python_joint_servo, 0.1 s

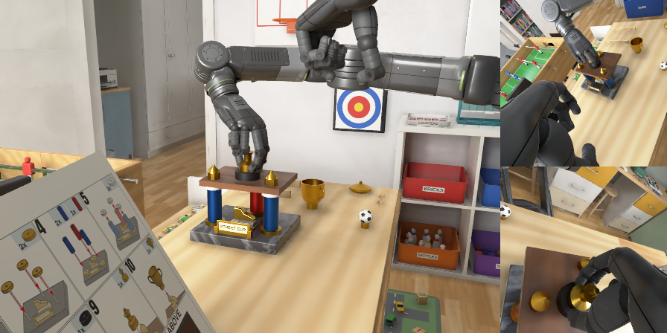R joints 105 36 -96 46 129 -107 -111, 559 -295 900, 0 -1 -100, -60 80 0, 32, tips 15 22 124, 23 68 125, 6 68 126, -10 40 66, -21 39 60. L joints 115 34 -72 99 108 -76 14, 449 24 1080, -12 -6 -99, -50 87 0, 28, tips 16 -17 107, 16 -76 108, 6 -44 74, -10 -40 66, -21 -39 60. Torso joints 189. Base. Camera 596 604 1125, -4 -97 -25, -100 5 0
right.servo_j([1.829, 0.629, -1.673, 0.801, 2.249, -1.871, -1.940])
right.gripper.move(0.032)
right.move_thumb(0.015, 0.022, 0.124)
right.move_index(0.023, 0.068, 0.125)
right.move_middle(0.006, 0.068, 0.126)
right.move_ring(-0.010, 0.040, 0.066)
right.move_little(-0.021, 0.039, 0.060)
left.servo_j([2.006, 0.590, -1.258, 1.729, 1.889, -1.328, 0.240])
left.gripper.move(0.028)
left.move_thumb(0.016, -0.017, 0.107)
left.move_index(0.016, -0.076, 0.108)
left.move_middle(0.006, -0.044, 0.074)
left.move_ring(-0.010, -0.040, 0.066)
left.move_little(-0.021, -0.039, 0.060)
torso.move(0.189)
base.move(0.000, 0.000, 0.000)

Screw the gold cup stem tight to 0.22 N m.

right.servo_j([1.842, 0.713, -1.685, 0.911, 2.293, -1.733, -1.746])
right.gripper.move(0.025)
right.move_thumb(0.016, 0.031, 0.123)
right.move_index(0.023, 0.065, 0.125)
right.move_middle(0.006, 0.065, 0.125)
right.move_little(-0.021, 0.039, 0.059)
left.servo_j([2.008, 0.589, -1.257, 1.728, 1.889, -1.329, 0.241])
left.gripper.move(0.027)
